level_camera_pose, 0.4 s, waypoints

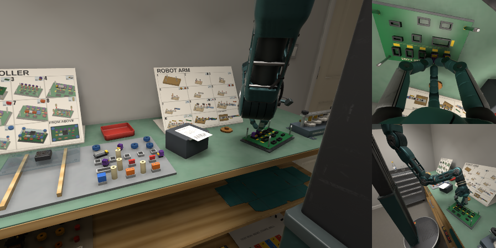R 310 304 780, 0 100 0, -94 0 -33, 7, tips 0 -12 152, 10 6 153, -11 6 153. Base. Camera 365, 1 36 93, 100 -3 0
R577576445500600500406500467007t500500500i500500500m500500500 B500500500

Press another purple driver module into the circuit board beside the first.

R577578445500600500406500467000t500506500i501500499m506496500
